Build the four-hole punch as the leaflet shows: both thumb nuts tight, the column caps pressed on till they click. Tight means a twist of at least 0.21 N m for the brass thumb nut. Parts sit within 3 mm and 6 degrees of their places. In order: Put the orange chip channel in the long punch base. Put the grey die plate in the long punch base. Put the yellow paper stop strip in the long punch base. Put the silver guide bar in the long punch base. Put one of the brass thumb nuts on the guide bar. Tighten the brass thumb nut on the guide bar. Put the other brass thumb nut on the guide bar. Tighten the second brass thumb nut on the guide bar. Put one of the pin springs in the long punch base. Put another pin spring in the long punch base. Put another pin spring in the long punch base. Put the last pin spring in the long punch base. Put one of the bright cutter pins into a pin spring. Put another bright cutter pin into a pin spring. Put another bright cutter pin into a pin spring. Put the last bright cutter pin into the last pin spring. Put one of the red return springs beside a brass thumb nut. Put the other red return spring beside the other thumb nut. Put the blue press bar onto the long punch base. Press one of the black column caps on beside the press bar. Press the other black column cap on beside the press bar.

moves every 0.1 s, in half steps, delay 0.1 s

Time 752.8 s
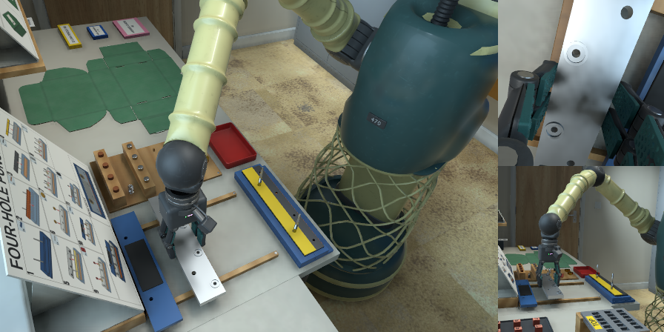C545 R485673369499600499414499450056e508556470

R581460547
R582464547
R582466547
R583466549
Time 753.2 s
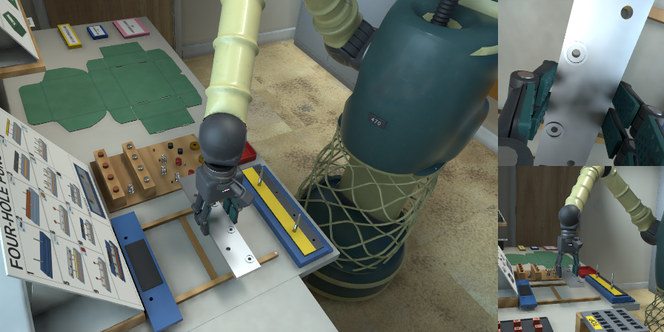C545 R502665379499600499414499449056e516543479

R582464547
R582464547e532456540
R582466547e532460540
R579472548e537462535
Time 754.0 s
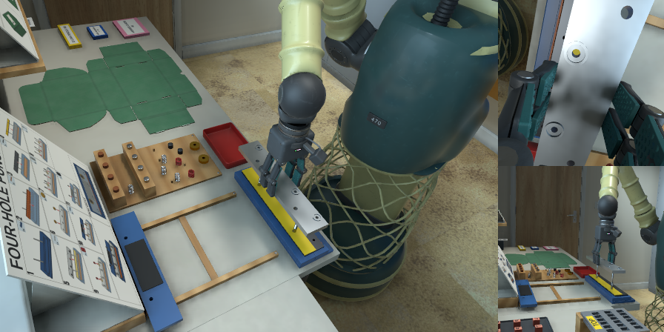C545 R536655399499600499414499449056e533524494

R505502503
hold
hold
R502506498
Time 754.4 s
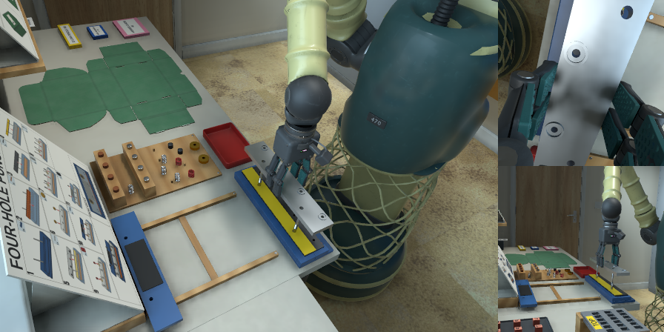C545 R539657400500600499414499449056e534524493

R502516498
R502522500
R502524502
R502524502
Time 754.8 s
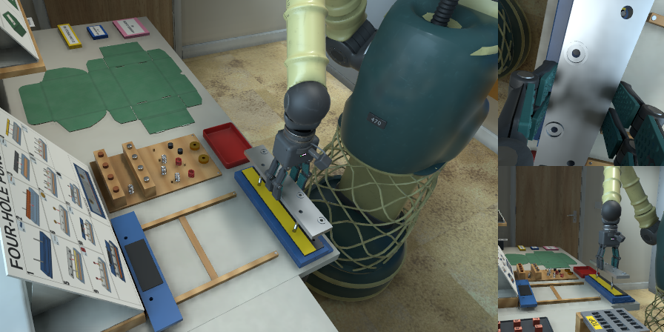C545 R539660400500600499414499449056e534525491

R500522500
R500522500
R500522500
R500524500
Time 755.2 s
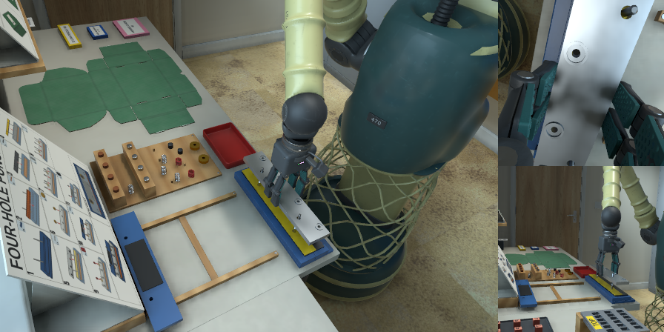C545 R539666400500600499414499449056e533526487

R502524500
R502522500
R500520502
R500514502
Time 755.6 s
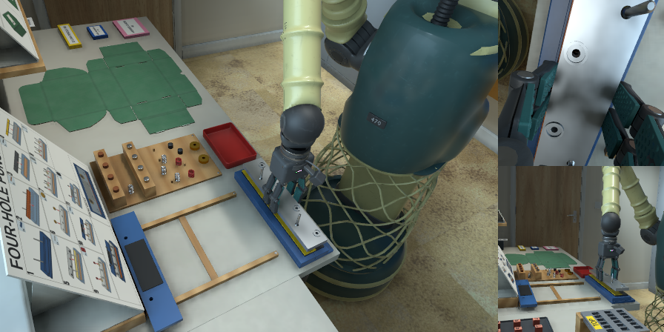C545 R539672400500600499414500449056e533528483

R500510500
hold
hold
R502500500500500500515
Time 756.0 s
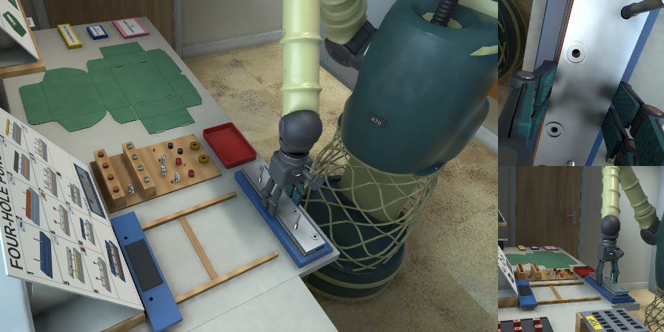C545 R539675400500600499414499449056e533529481

R502500500500500500512
hold
hold
hold
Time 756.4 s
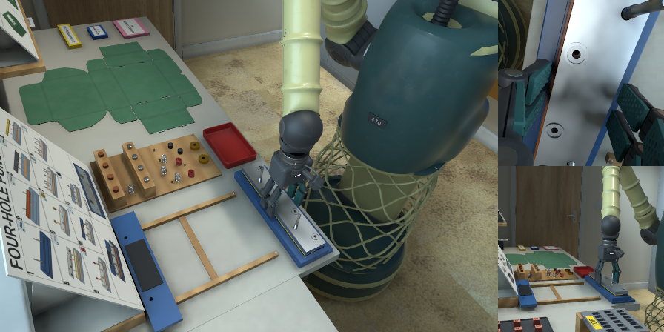C545 R539675400500600499414499449068e533529481

R500488500
R498470502
R492442508500498500500
R481422515500494500500e482482572
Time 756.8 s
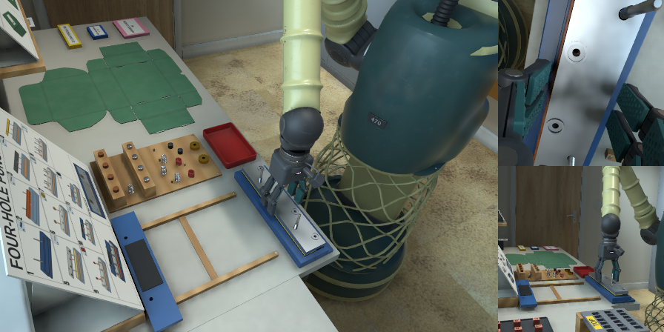C545 R539672400500600499414499449068e533528483

R460428532500486500500e464490586
R441446546500480500500e455498590
R427470556502476500500e448508588
R422488561502472500500
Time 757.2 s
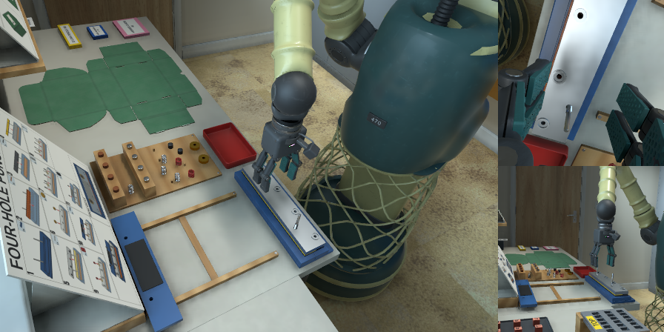C545 R531657407500600498419499441068e527525501

R418500564500472500500
R419502566500472500500
R421502565502472500500
R420502563502472502500
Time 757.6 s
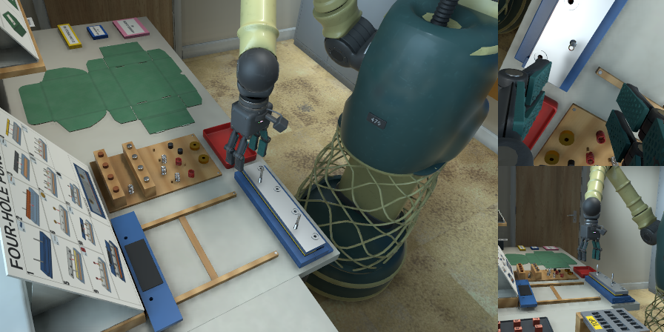C545 R513656421500600498433499426068e515530520

R420508561500472502500e456536578
R424516561500474502500e457540571
R432538552502478502500e460540550
R448556541502482502500
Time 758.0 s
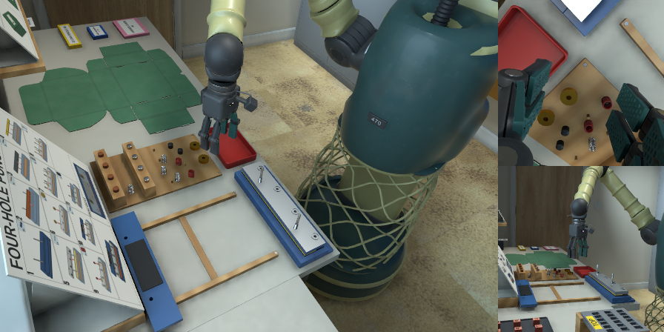C545 R496658434500600498450499413068e504539537

R468562524500488502500
R486556511
R497534503
hold
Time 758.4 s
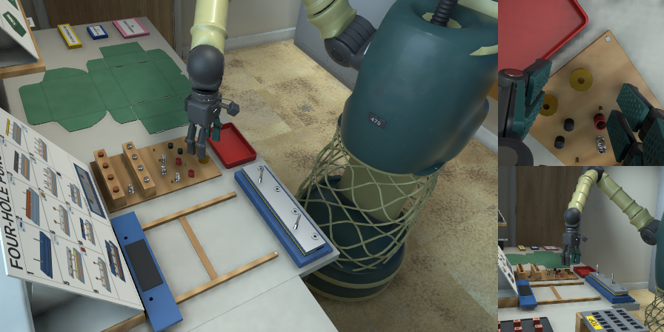C545 R488671440500600499458499409068e498545539

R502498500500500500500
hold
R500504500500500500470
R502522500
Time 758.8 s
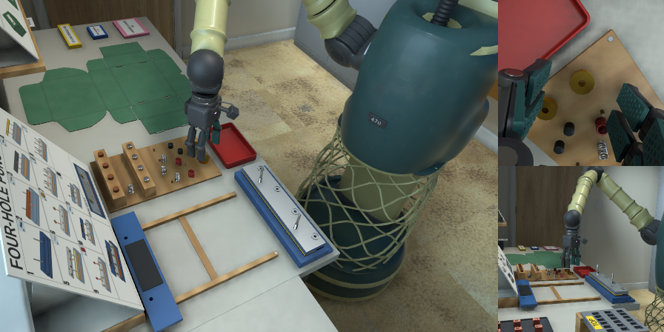C545 R488672441500600499458499409068e498546539

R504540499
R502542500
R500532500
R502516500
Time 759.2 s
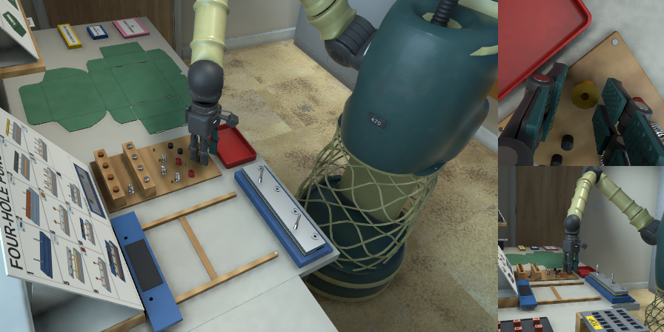C545 R488679440500600499459499409038e496547535

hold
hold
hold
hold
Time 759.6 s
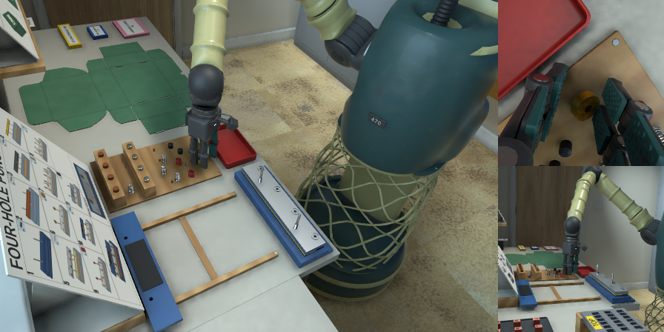C545 R488680440500600498458498409038e496548534

hold
R502492502e496504509
R502480502
R500472500
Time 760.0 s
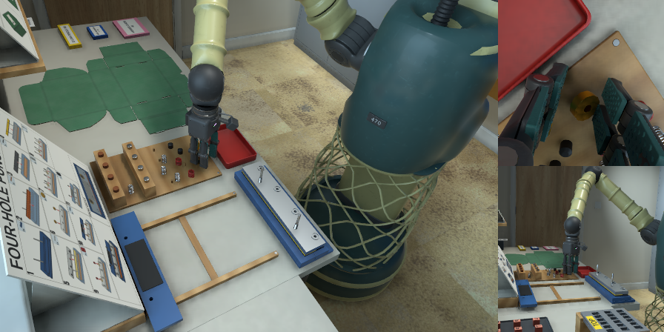C545 R489680440500600499458499409038e496548534

R500470500502498500500
R502472500
R500474500
R500484500
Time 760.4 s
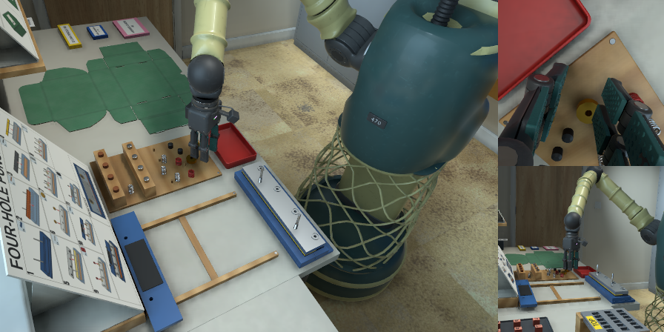C545 R489674440500600499459499409038e497546537

hold
hold
R495500507500492500500
R491500516500484500500
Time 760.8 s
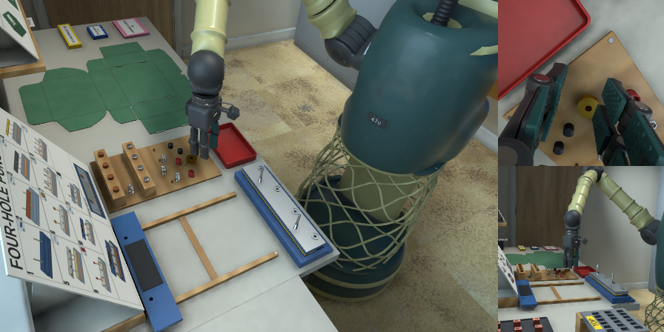C545 R489672440500600499459499409038e498546538

R487500524500480500500
R485500526500476500500
R485500526500474500500
R485500526500474500500
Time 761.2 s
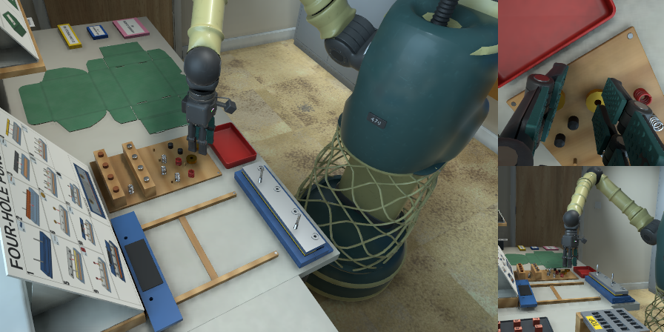C545 R486672445500600499473499404038e496548545

R485500526500474500500e489524541
R485500524500474500500e489524540
R486500522500478500500e493520532
R491500516500484500500e495514524
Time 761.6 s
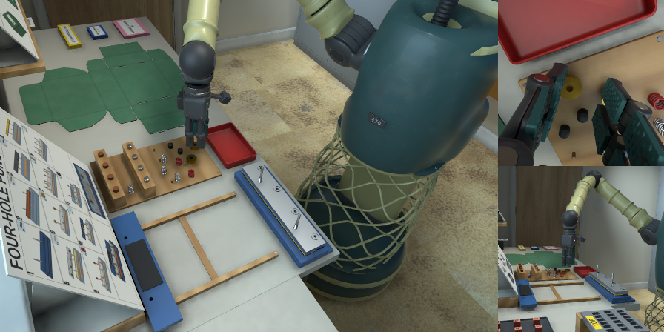C545 R482672451500600499493499400038e494553554

R496498509500490500500
hold
R502500500
hold
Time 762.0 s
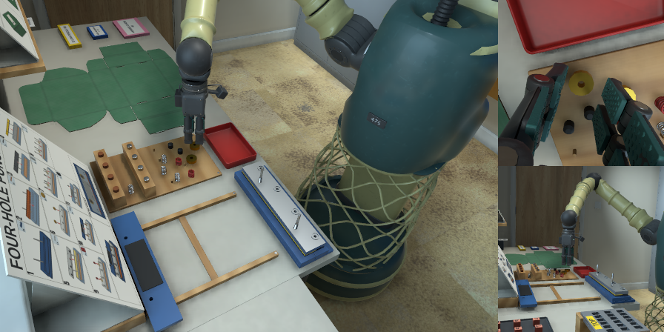C545 R481672453500600499501499400038e493556557

R500504500
R500522500
R502540500
R502542498
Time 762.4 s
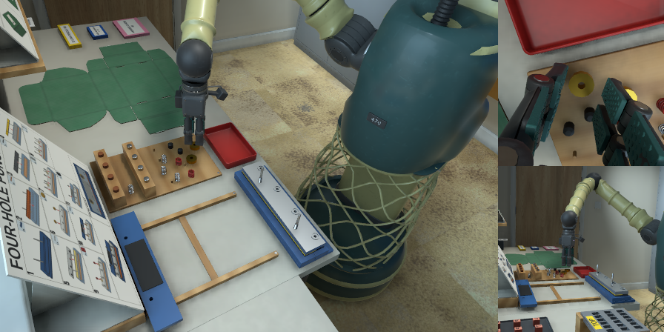C545 R481674453500600499501499400038e492556556

R500530498500500502500
R500516500
hold
hold
